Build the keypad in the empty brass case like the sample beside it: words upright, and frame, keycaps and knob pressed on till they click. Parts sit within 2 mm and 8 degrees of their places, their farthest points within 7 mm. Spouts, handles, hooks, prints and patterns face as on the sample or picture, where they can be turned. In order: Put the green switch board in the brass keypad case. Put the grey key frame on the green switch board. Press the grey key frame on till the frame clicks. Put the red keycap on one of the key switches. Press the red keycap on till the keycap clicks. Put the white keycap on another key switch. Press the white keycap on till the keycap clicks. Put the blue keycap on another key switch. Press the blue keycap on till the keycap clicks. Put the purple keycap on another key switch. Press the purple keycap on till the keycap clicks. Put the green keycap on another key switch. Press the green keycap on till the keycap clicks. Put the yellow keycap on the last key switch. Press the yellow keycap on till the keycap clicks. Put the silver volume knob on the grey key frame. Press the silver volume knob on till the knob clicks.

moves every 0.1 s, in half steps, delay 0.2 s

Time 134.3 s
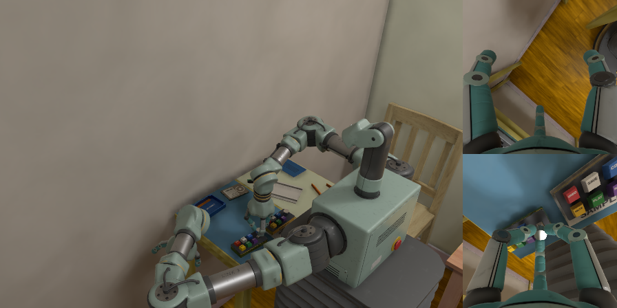C534 R532789558499600501593502463017t500485646i515508646m485509646e579716609 L462777501471595513588521542142t500582647i571459647m429459647e471722423

R503512499
hold
R503502499
hold
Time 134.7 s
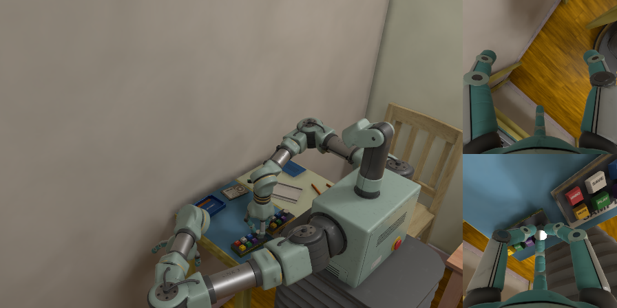C534 R532792558498600501593502463017t500485646i515508646m485509646e579718609 L462777501471595513588521542142t500582647i571459647m429459647e471722423

hold
Rt500502499i497498499m503498499
Rt500499500i499500500m501500500
R503492499t500498500i501501500m499501500
R506486499t500497500i502501500m498502500
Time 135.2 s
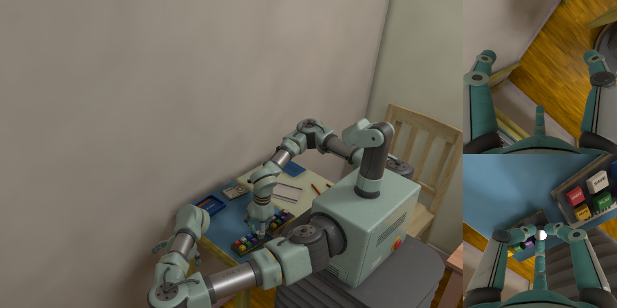C534 R532793558498600501593502463018t500484646i515508646m484509646e579718609 L462777501471595513588521542142t500582647i571459647m429459647e471722423

R508474498t500497500i503502500m497502500
R512468496t500493500i506504500m494503500
R509474497t500493500m495502500
hold
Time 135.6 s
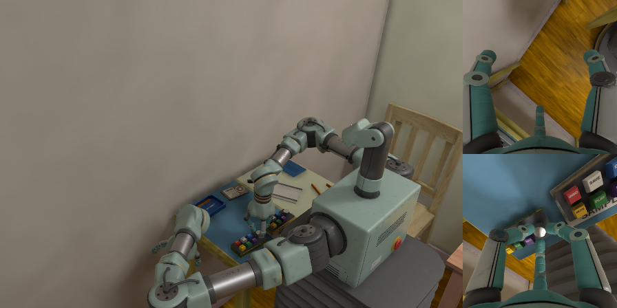C534 R532791558498600501593502463023t500481646i517509647m482511646e579717609 L462777501471595513588521542142t500582647i571459647m429459647e471722423

hold
hold
hold
R515498496
R527500492498500499500
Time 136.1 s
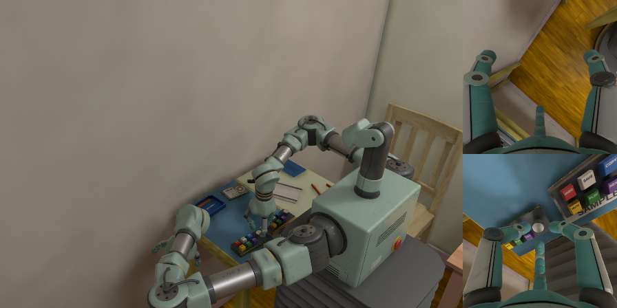C534 R533788557498600501593502463035t500474646i522513647m478513647e579715609 L462777501471595513588521542142t500582647i571459647m429459647e471722423

R533502491
R529504493
R518508495498500499500
R509514497
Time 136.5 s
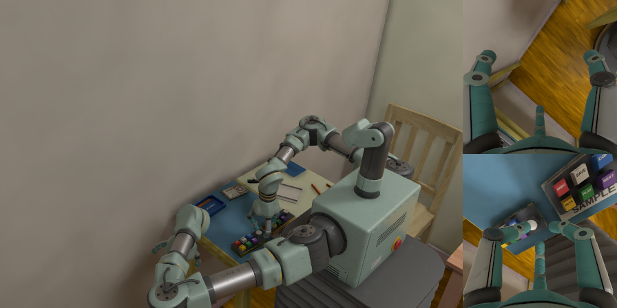C534 R536788556499600500593501463035t500474646i522513647m478513647e580716610 L462777501471595513588521542142t500582647i571459647m429459647e471722423

R506520499
R507524497
R509530497
R512534496t500497502
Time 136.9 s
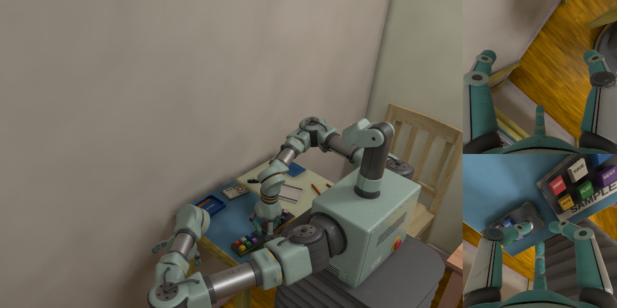C534 R538790556499600500593501463035t500475646i522513647m478513647e581717611 L462777501471595513588521542142t500582647i571459647m429459647e471722423

R512532496
Rt500496504
Rt500495505
Rt500494505
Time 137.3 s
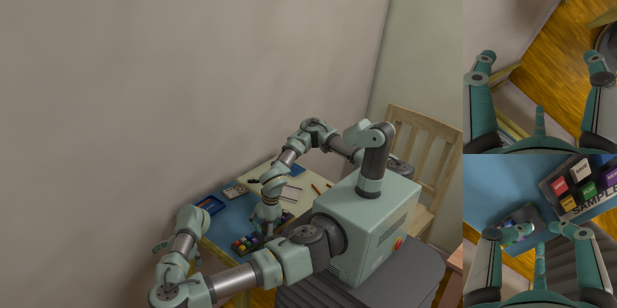C534 R538791556495600501593505463034t500477643i522513647m478513647e581718611 L462777500471595513588521542142t500582647i571459647m429459647e471722423

Rt500493506
R514526497t500492506
R511498498
R508468498t500491505
R513460499
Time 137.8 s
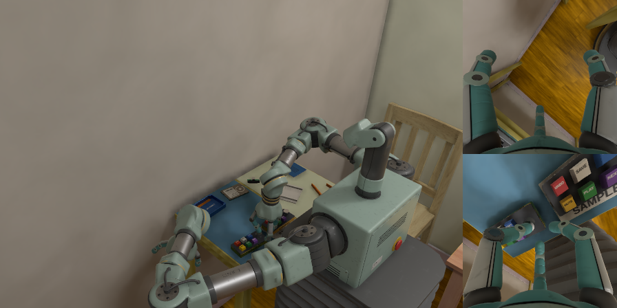C534 R538791556495600501593505463034t500477645i522513647m478513647e581718611 L462777500471595513588521542142t500582647i571459647m429459647e471722423

R523460499498500499500t500499500
R549464495501500503500t500504497
R571462492503500507500t500505497
R578458492503500507500
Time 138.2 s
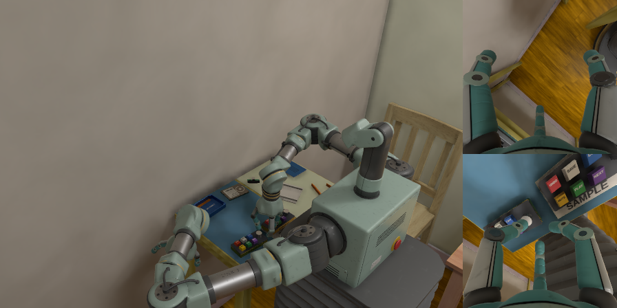C534 R540786556498600500593501463039t500469650i522513647m478513647e582714611 L461777501471595513588521542142t500582647i571459647m429459647e471722423

R572460493501500506500
R554470495
R537480496
R518490498500500500500
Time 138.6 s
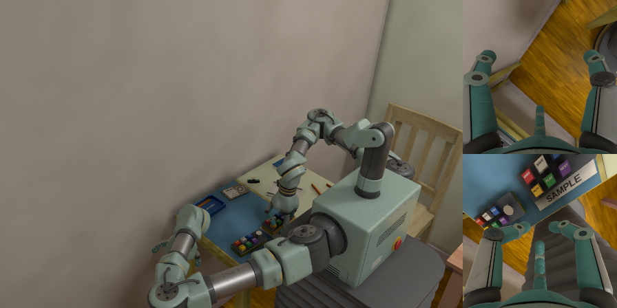C534 R551780554495600501593506463036t500474647i522513647m478513647e588710615 L462777501471595513588521542142t500582647i571459647m429459647e471722423

hold
hold
hold
hold
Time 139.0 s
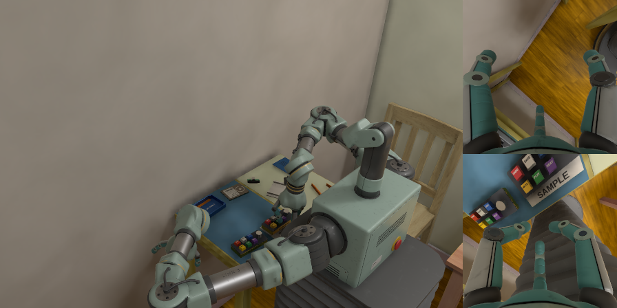C534 R557776554494600501593506463036t500474647i522513647m478513647e590709616 L462777501471595513588521542142t500582647i571459647m429459647e471722423

hold
R504498501
hold
hold
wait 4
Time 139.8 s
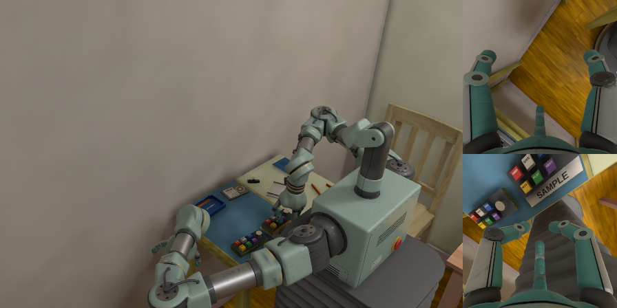C534 R557776554494600501593506463036t500474647i522513647m478513647e590709616 L462777501471595513588521542142t500582647i571459647m429459647e471722423

hold
hold
hold
hold
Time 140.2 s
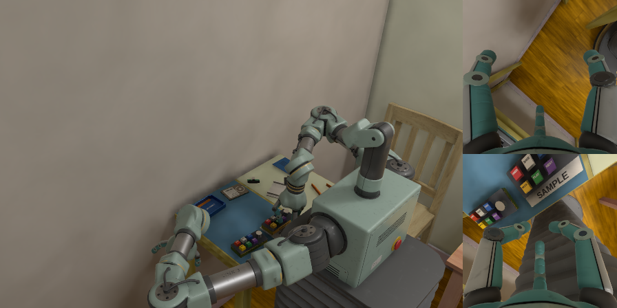C534 R557776554494600501593506463036t500474647i522513647m478513647e590709616 L462777501471595513588521542142t500582647i571459647m429459647e471722423

done
